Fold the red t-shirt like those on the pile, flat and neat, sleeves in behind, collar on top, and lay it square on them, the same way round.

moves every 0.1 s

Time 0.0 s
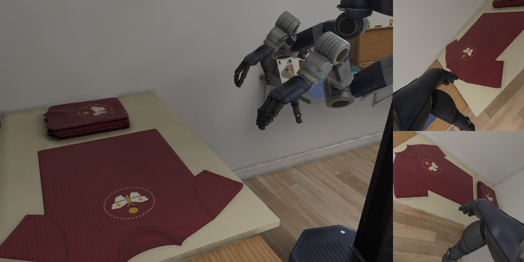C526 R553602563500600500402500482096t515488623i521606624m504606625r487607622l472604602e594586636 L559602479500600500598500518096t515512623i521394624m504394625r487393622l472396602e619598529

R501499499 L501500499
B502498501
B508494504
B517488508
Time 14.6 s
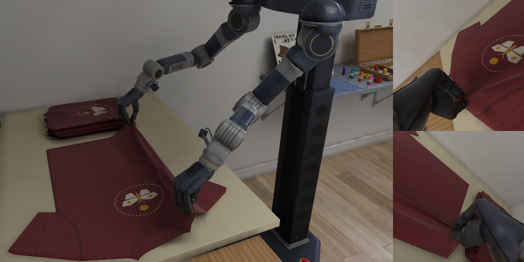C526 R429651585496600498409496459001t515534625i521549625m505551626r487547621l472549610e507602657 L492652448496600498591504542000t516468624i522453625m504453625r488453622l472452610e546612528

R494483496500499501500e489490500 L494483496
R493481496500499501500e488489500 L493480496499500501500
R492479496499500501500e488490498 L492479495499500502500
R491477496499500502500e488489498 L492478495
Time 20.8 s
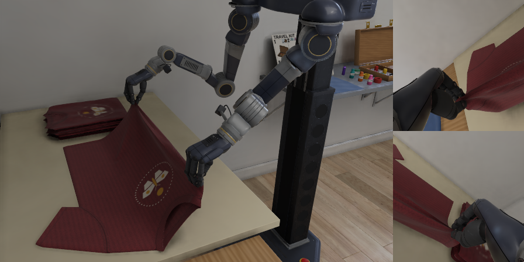C526 R436632589479597491411477460001t515534625i521550625m505552627r487547621l472549610e532627628 L500632451480597491588522541000t516468624i522453625m504453625r488453622l472452610e548614534

R517515507500500501500 L517515507
R517515508 L517515507499500501500
R516515508499500501500 L516515507e521509509
R516515507499500502500 L516515507500500502500e519507509
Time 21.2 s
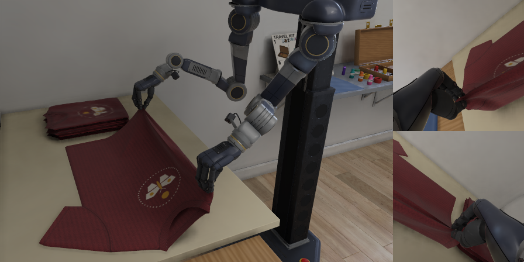C526 R443639592478597490412476460001t515535625i521550625m505552627r487547621l472549610e545629622 L506639454478597490588524541000t516468624i522453625m504453625r488453622l472452610e558619538

R516515507 L516516508e520507510
R516515507500499501500 L516516508500500501500e520506510
R516515507 L516515507499500501500e516503510
R516515507499500501500 L517515506499500501500e512501511
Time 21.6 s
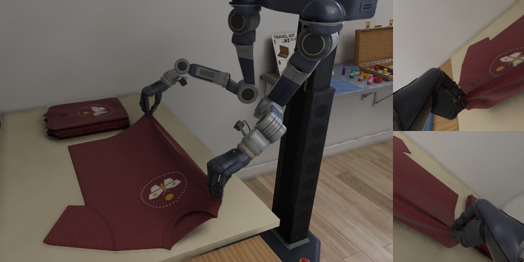C526 R450646595476597490412474459001t515535625i521550625m505552627r487547621l472549610e557629613 L513646457476596489587527541000t516468624i522453625m504453625r488453622l472452610e567621543

R516515507499500502500 L516515507499500501500e507499512
R516515507 L516514508500501501500e503497512
R515513507500500501500 L515513507500500501500
R515513508499500501500 L515513507500500501500
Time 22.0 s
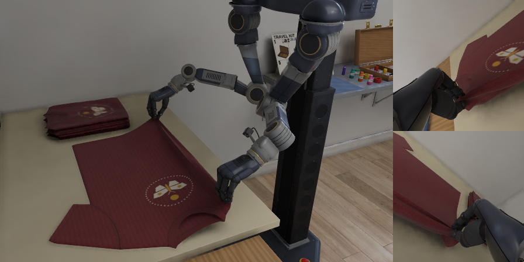C526 R456652598474596489413471460001t515535625i521550625m505552627r487547621l472549610e566626605 L520653460474596488587529540000t516468624i522453625m504453625r488453622l472452610e568620549

R516513508499500501500 L516513508500500501500
R516512507e513493483 L516512507499500501500
R515511507500500501500 L515511507499500501500
R515510507499500501500 L515511507500500501500
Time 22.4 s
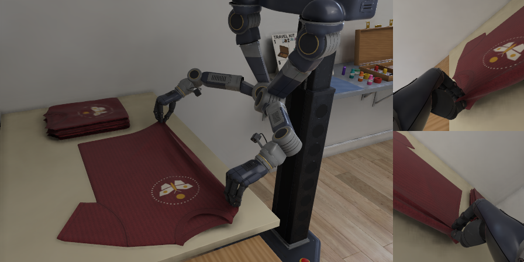C526 R463658601472595488413470460001t515535625i521550625m505552627r487547621l472549610e571623598 L526658463472595487586531540000t516468624i522453625m504453625r488453622l472452610e567617553

R515509507499500501500 L515510507500501501500
R514509506500500501500 L515509506
R514508506500500501500 L514507506500500501500
R514506506 L514506507
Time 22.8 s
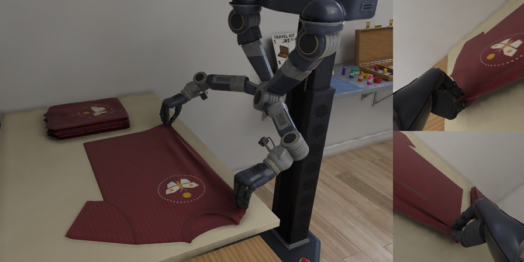C526 R469662604471595487414468461001t515535625i521550626m505552627r487547621l472549610e576620594 L533662466470595487586532539000t516468624i522453625m504453625r488453622l472452610e567616555

R514505506499500501500 L514505506499500501500
R513504506 L513504506e482492499
R512504506500500501500 L513504506e465487491
R511503506 L512503505e459485484
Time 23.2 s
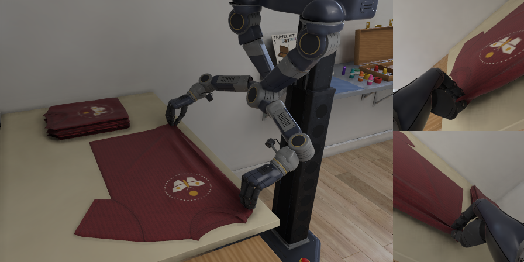C526 R475664607469594486414466461001t515535625i521550626m505552627r487547621l472549610e578618591 L538665469470594486586534539000t516468624i522453625m504453625r488453622l472452610e558612554

R511502505 L511503505e459483478
R510501504 L509501504500500501500e463483474
Le478490482
R502500501
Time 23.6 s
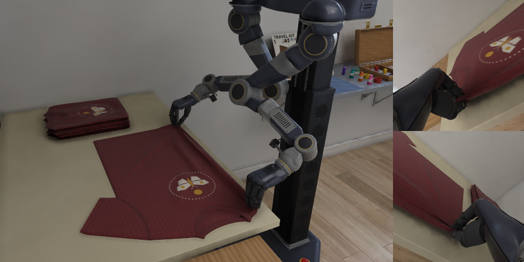C526 R478665608469594487414466461001t515535625i521550626m505552627r487547621l472549610e580617590 L541666470469594486585534539000t516468624i522453625m504453625r488453622l472452610e544606545

hold
hold
hold
R501500501500499501500
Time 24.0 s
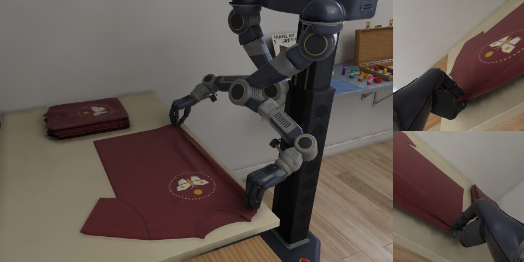C526 R478665608469594486414466461001t515535625i521550626m505552627r487547621l472549610e580617590 L541665470469594486585534539000t516468624i522453625m504453625r488453622l472452610e543606545

hold
R500500501499500500500
hold
hold
R501500500 Lt502470488
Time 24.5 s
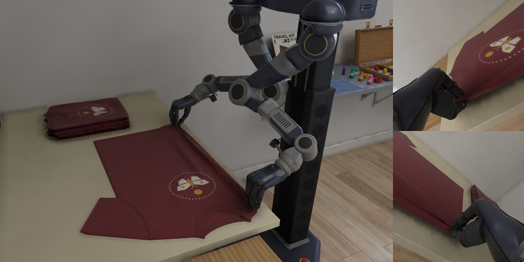C526 R478665609469594486415466461001t515535625i521550626m505552627r487547621l472549610e579617590 L541666470469594486585534539000t516468624i522453625m504453625r488453622l472452610e544606545

Rt503528488i499486494m499493495r499504501l499504501 Lt501475491i498511495m501504497r499496500l499496501
Rt501506497i500505500m498509499r499517502l497516502 Lt500494498i500490502m500486501r499483502l497484502
Rt499483500i499523501m499523499r499527502l499529501 L501499500t499514501i500473502m500471501r499474501l499472501
R501499500t499476500i498530500m500526500r499528500l502529499 Lt498522501i500467501m500471501r500476500l502472499
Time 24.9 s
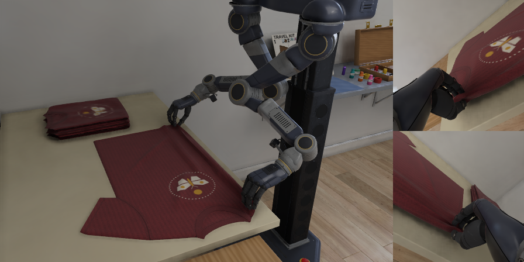C526 R478665609469594486415466461022t515529624i523564627m504568626r486568624l470571612e579617590 L542665470469594486585534539024t516473624i522435627m503432627r486432623l470430612e544606545

Rt499475500i498524499m501518499r501517498 Lt499522501i499477499m501483499r501486499
Rt500488500m500509499r502508498l502507498 Lt500510500m500491499r501491499l502491498
Rt500497500m500503499r501504499l501502499 Li499497499m500496499r501493499
Rm500501500
